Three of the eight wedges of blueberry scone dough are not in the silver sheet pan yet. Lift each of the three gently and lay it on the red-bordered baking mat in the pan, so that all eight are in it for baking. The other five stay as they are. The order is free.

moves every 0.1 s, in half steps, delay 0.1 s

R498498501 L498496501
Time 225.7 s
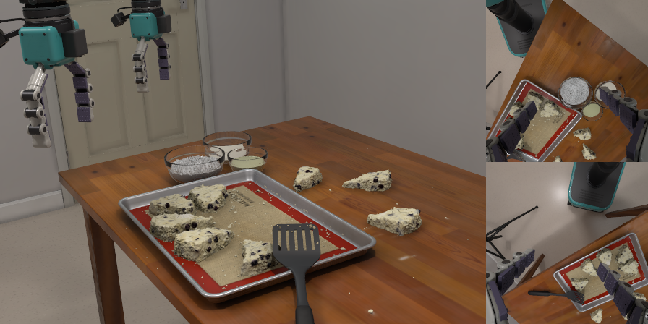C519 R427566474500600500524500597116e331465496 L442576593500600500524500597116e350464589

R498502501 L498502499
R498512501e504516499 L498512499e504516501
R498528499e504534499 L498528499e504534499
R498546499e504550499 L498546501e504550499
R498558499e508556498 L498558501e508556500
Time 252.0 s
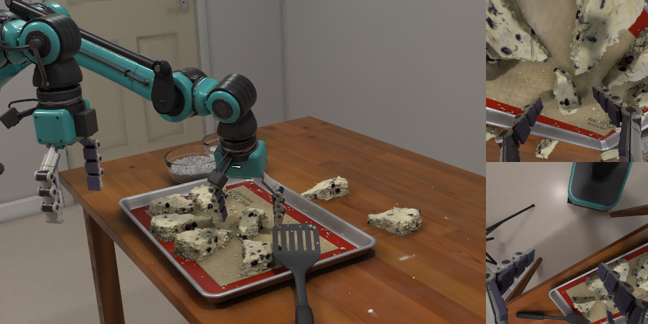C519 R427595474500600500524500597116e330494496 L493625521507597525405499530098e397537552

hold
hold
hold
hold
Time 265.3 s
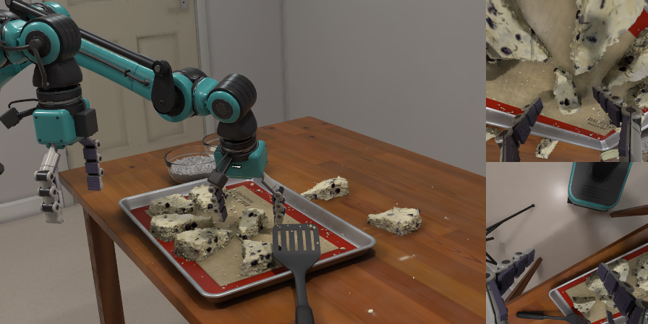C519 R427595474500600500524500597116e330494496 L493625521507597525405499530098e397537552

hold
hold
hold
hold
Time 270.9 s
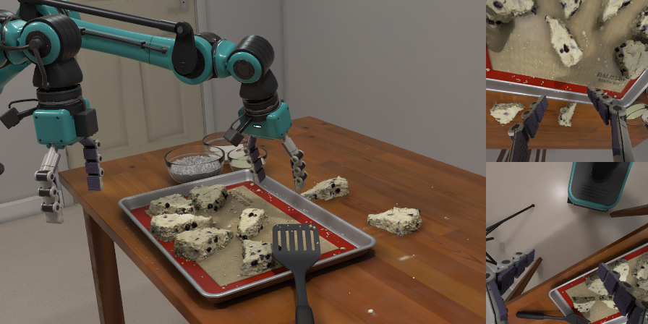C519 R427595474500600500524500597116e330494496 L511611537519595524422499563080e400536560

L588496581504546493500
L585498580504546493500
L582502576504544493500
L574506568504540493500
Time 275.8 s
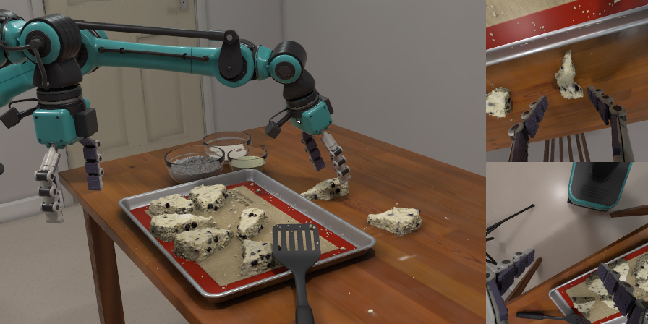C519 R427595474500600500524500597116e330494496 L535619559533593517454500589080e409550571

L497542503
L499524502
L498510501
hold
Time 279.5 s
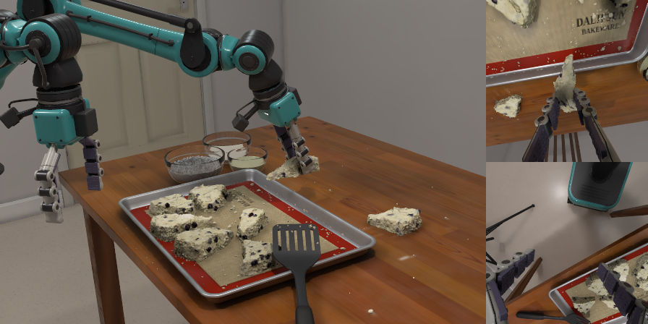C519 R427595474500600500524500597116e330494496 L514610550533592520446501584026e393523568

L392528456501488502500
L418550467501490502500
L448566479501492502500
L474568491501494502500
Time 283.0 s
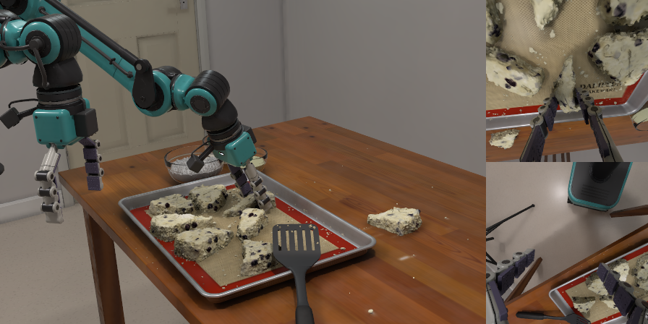C519 R427595474500600500524500597116e330494496 L496625543530592523439500579062e389520563

hold
hold
L498496501
hold
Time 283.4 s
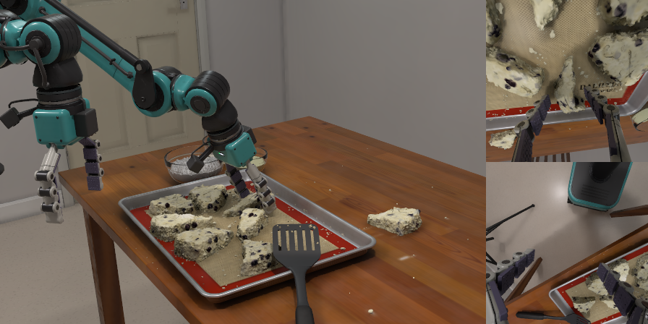C519 R427595474500600500524500597116e330494496 L496625543530593523439500579070e389521563

hold
hold
hold
hold
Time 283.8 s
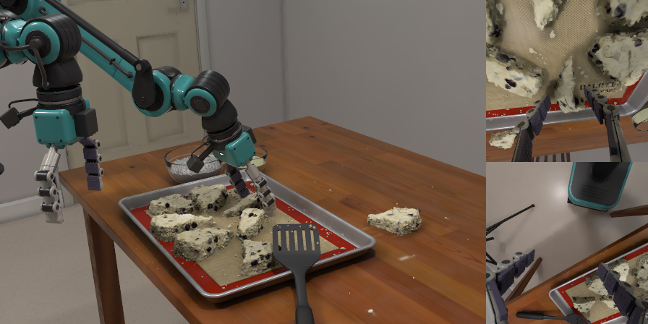C519 R427595474500600500524500597116e330494496 L496625543530593523439500579070e389521563

hold
hold
hold
hold
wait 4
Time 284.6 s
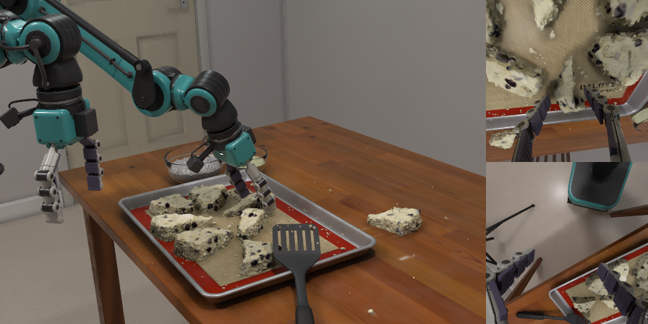C519 R427595474500600500524500597116e330494496 L496625543530593523439500579070e389521563

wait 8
L498472501500500500511
L498450501498498499500
L502434499491490498500
L506436498480482497500
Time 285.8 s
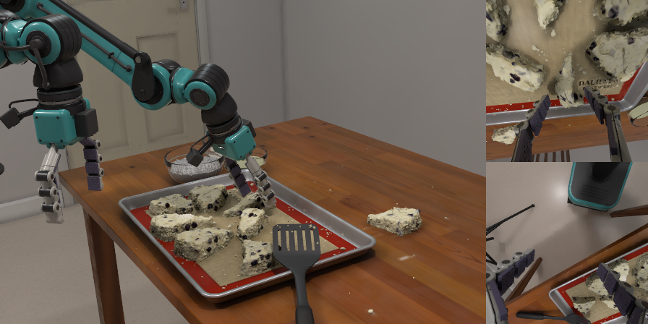C519 R427595474500600500524500597116e330494496 L496619543530593522438501579081e387518564

L515444496474472497500
L523454491468468497500
L532464487467466495500
L537474483465466495500
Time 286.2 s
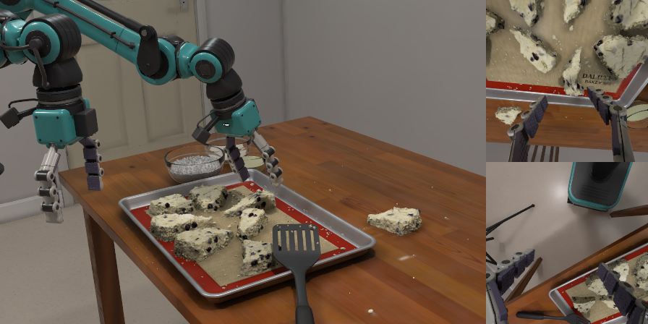C519 R427595474500600500524500597116e330494496 L499611541529595512426514565081e386516567

L541484484465464495500
L543490482465464495500
L543494482465464495500
L543494482465466495500
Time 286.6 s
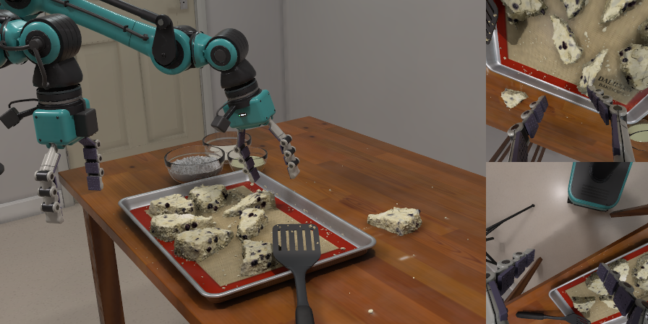C519 R427595474500600500524500597116e330494496 L507610538530595499414527544081e390519569

L543496482465466495500
L545496483465466495500
L545496483465464495500
L545496483465464495500
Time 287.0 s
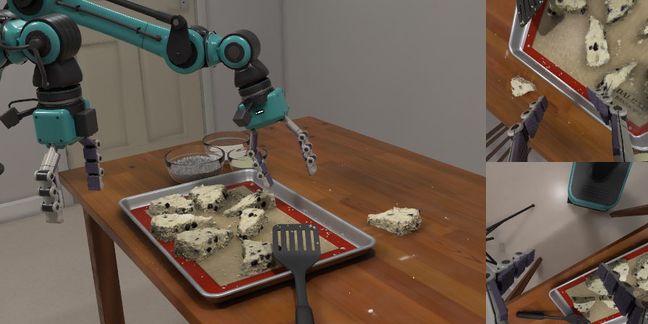C519 R427595474500600500524500597116e330494496 L514609535533593487408535519081e394522570

L545496481465464495500
L545496481465466493500
L545496483465466495500
L543494484465466495500
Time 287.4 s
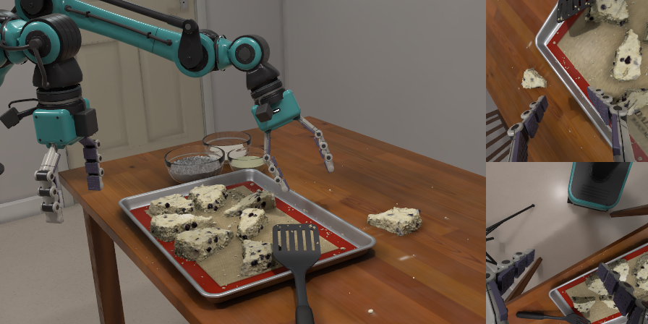C519 R427595474500600500524500597116e330494496 L521609532539589477408539495081e396525571

L545494483465464495500
L545494481467464495500
L545496483467464495500
L543496484467466495500
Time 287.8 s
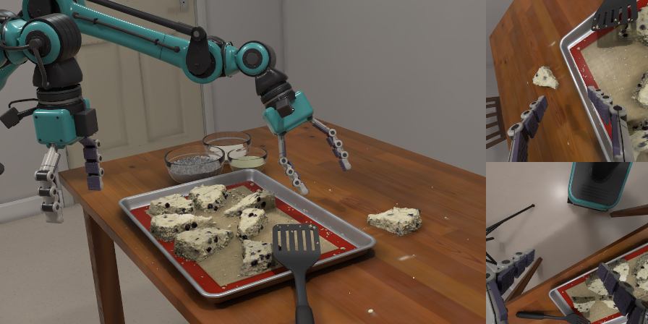C519 R427595474500600500524500597116e330494496 L530609529548582468414537465081e399530572

L543496484465466493500
L543496484465464493500
L545498483465464495500
L546500485465464495500
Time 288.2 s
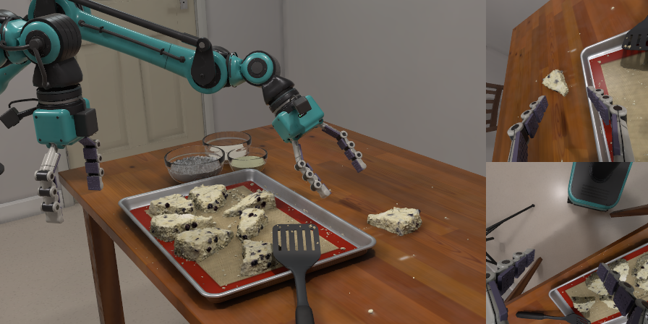C519 R427595474500600500524500597116e330494496 L537609527556575464423531444081e401532572

L546502485465466495500
L544504485465464495500
L542508486467464495500
L542510486467464495500
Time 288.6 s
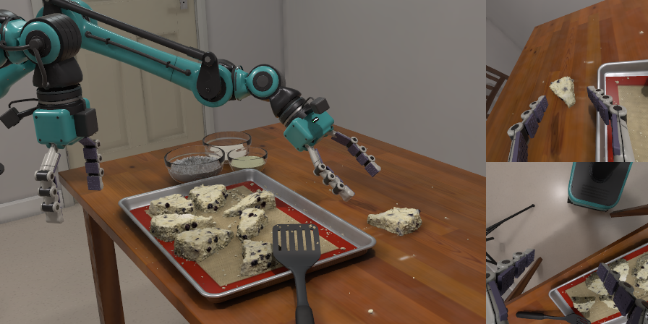C519 R427595474500600500524500597116e330494496 L546610524567565463440517422081e404539570

L540514488467466495500
L540516488467466495500
L539518491474474495500
L537518490482482497500
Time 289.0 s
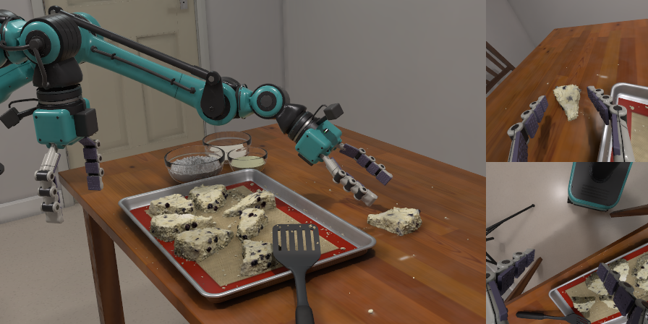C519 R427595474500600500524500597116e330494496 L553613522574557465455504411081e407544569

L526512495491490498500
hold
hold
hold
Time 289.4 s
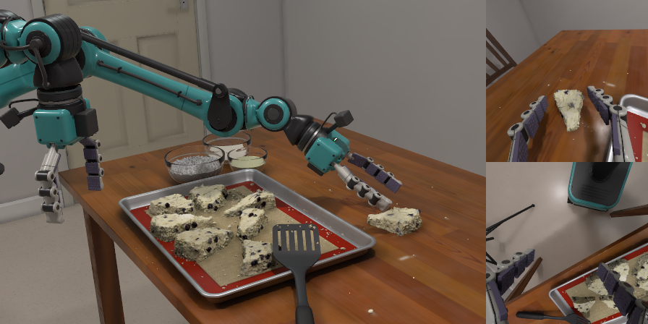C519 R427595474500600500524500597116e330494496 L557616521577554466460500408081e409551567

hold
hold
hold
hold
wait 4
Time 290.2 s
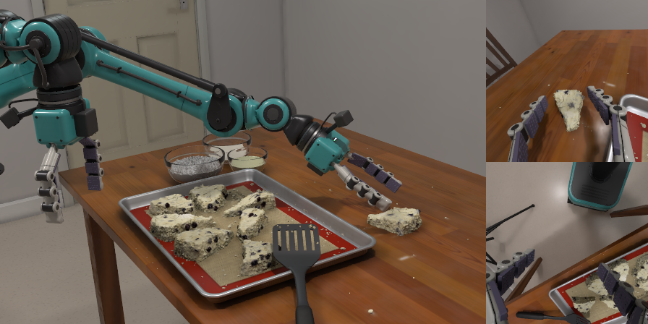C519 R427595474500600500524500597116e330494496 L557616521577554467460500408081e409551567

hold
hold
hold
hold
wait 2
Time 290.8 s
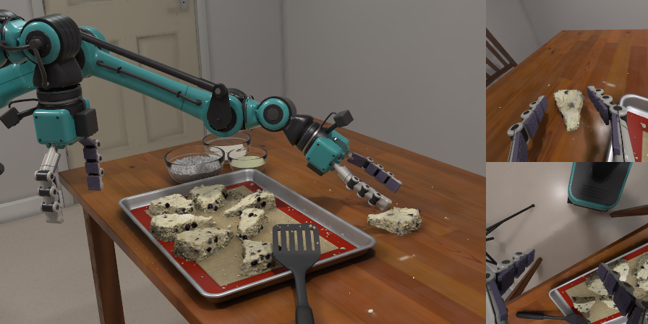C519 R427595474500600500524500597116e330494496 L557616521577554467460500408081e409551567

hold
hold
hold
hold
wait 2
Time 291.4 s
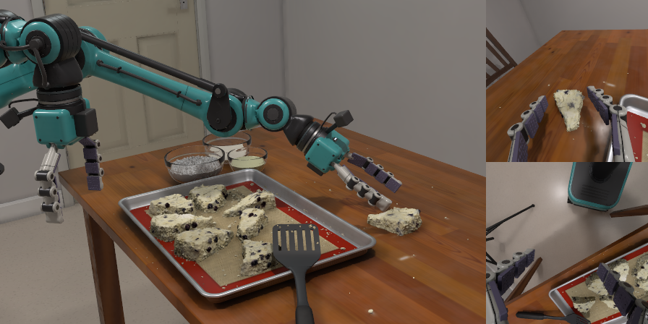C519 R427595474500600500524500597116e330494496 L557616521577554467460500408081e409551567

hold
hold
hold
hold
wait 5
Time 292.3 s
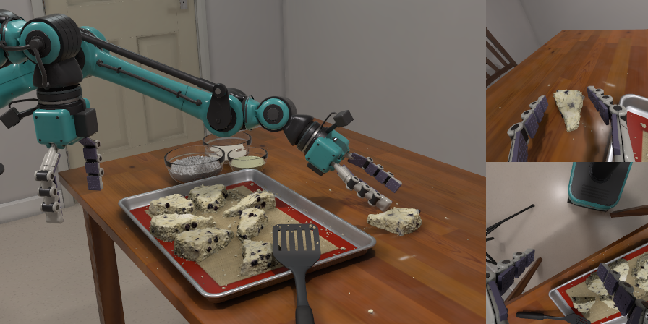C519 R427595474500600500524500597116e330494496 L557616521577554467460500408081e409551567

hold
hold
hold
hold
hold
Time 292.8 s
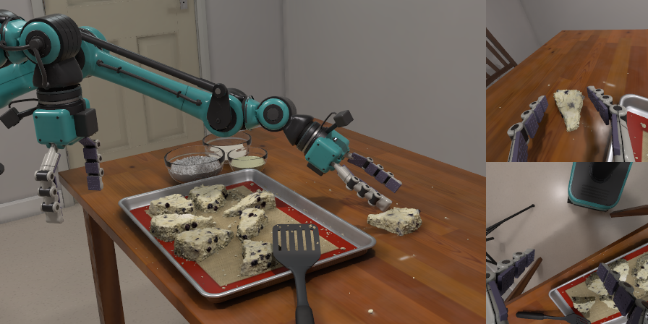C519 R427595474500600500524500597116e330494496 L557616521577554467460500408081e409551567

hold
hold
hold
hold
hold
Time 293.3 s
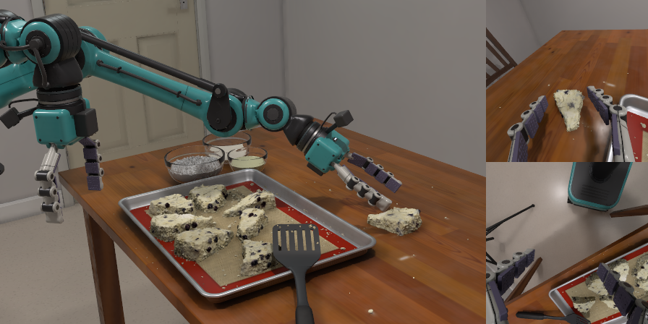C519 R427595474500600500524500597116e330494496 L557616521577554467460500408081e409551567

hold
hold
hold
hold
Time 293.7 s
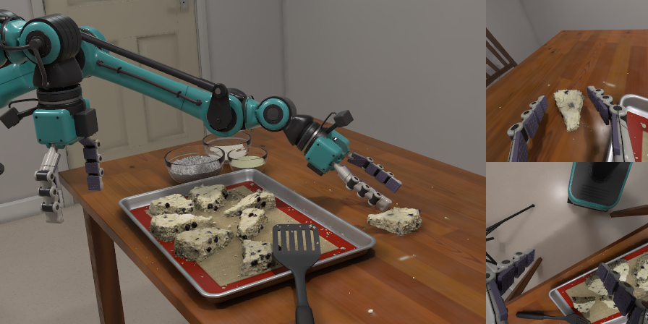C519 R427595474500600500524500597116e330494496 L557616521577554467460500408081e409551567

hold
hold
hold
hold
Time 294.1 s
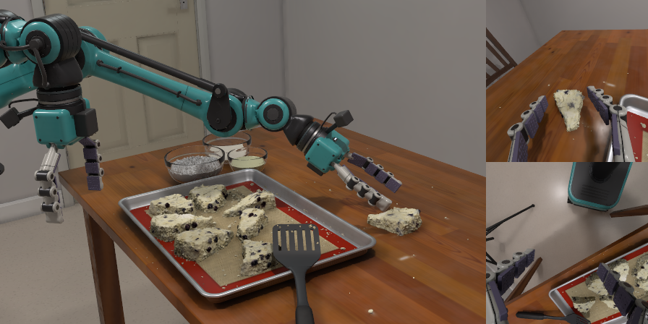C519 R427595474500600500524500597116e330494496 L557616521577554467460500408081e409551567

hold
hold
hold
hold
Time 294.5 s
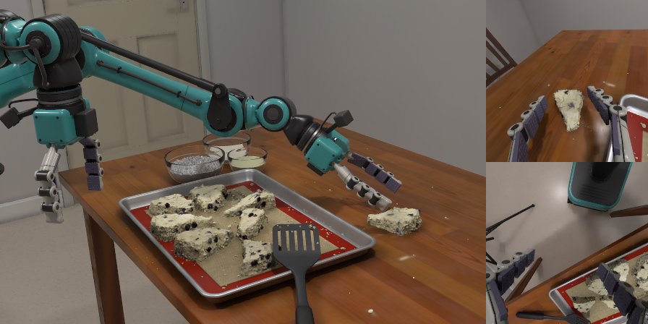C519 R427595474500600500524500597116e330494496 L557616521577554467460500408081e409551567

hold
hold
hold
hold
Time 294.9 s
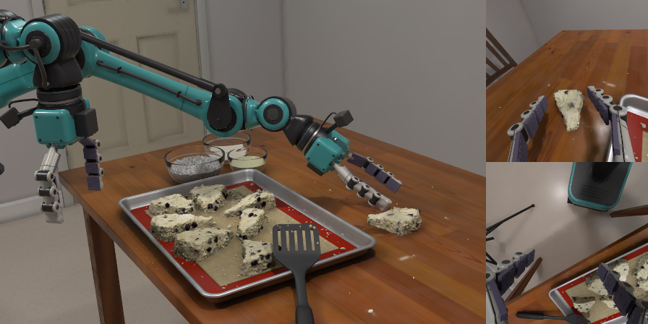C519 R427595474500600500524500597116e330494496 L557616521577554467460500408081e409551567

hold
hold
hold
hold
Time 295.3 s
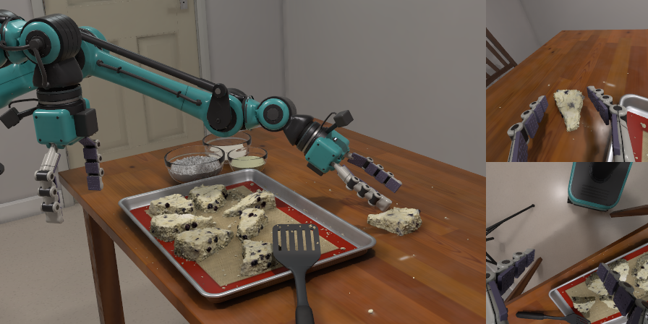C519 R427595474500600500524500597116e330494496 L557616521577554467460500408081e409551567

hold
hold
hold
hold
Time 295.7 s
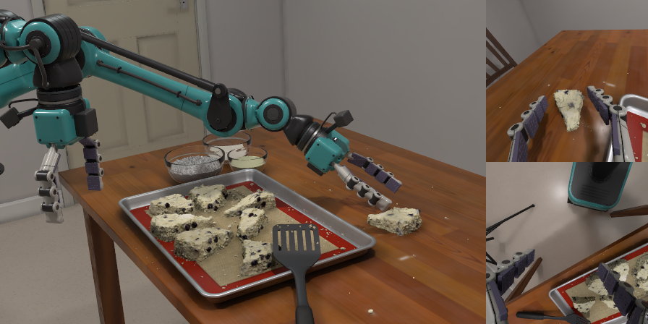C519 R427595474500600500524500597116e330494496 L557616521577554467460500408081e409551567

hold
hold
hold
hold
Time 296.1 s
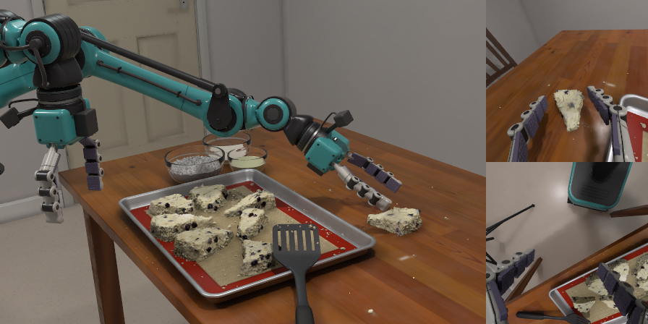C519 R427595474500600500524500597116e330494496 L557616521577554467460500408081e409551567

hold
hold
hold
hold
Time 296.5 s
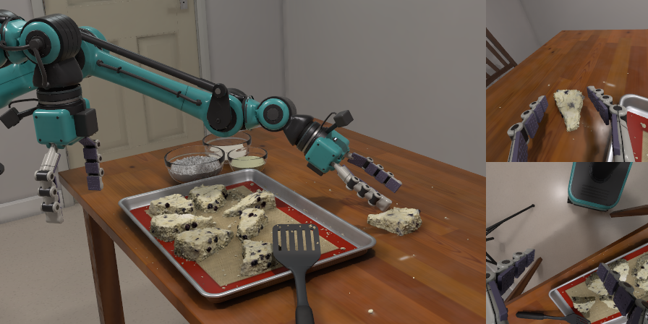C519 R427595474500600500524500597116e330494496 L557616521577554467460500408081e409551567

hold
hold
hold
hold
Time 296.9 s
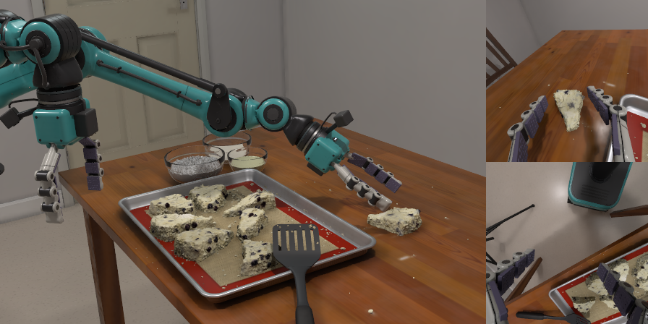C519 R427595474500600500524500597116e330494496 L557616521577554467460500408081e409551567

hold
hold
hold
hold
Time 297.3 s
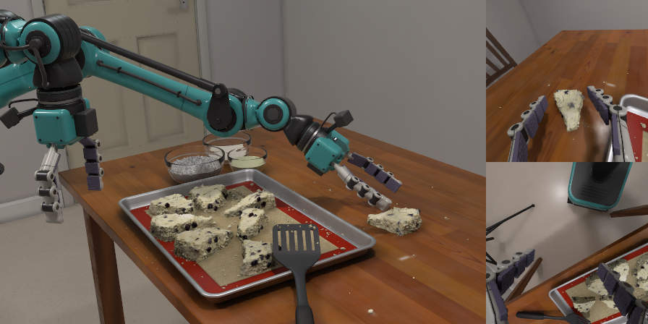C519 R427595474500600500524500597116e330494496 L557616521577554467460500408081e409551567

hold
hold
hold
L504512499500500500517
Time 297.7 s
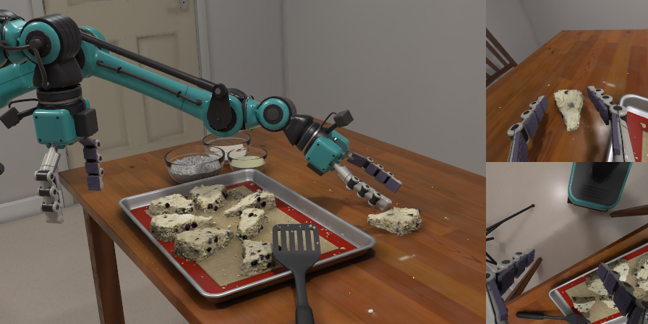C519 R427595474500600500524500597116e330494496 L557616521577554467460500408081e409551567

L507528496
L511544495
L512550492
L511546495
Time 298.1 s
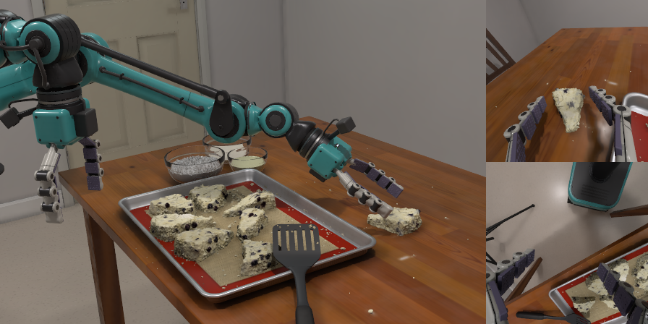C519 R427595474500600500524500597116e330494496 L559621520577554467460500408098e411557567

L509538495
L504522499
hold
hold
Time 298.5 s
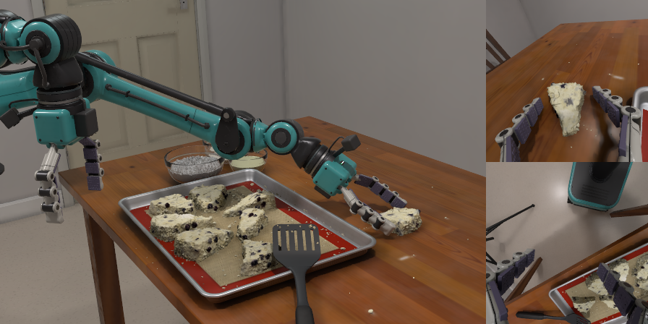C519 R427595474500600500524500597116e330494496 L560628519577554467460500408098e412563566

hold
hold
hold
hold
